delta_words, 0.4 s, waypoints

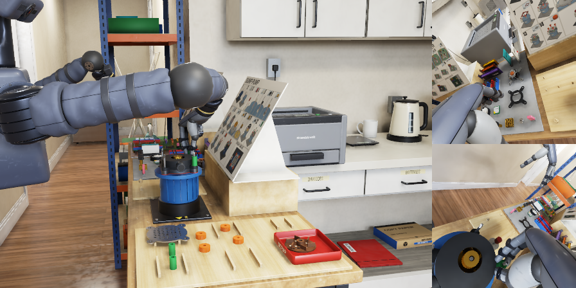R -80 274 1237, -1 100 1, -60 -1 80, 5, tips 15 36 125, 24 55 126, 6 57 125, -10 43 56, -22 41 51. L -321 206 1515, 0 100 0, -85 0 -53, 96, tips 15 12 123, 21 -106 124, 4 -106 125, -13 -107 122, -28 -104 102. Base. Camera 446, 0 20 98, 100 1 0

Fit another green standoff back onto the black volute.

R up 26 tipaway 0 open 5t500497500i500503500m500503500r500500500l501500500 L right 0 B500500500
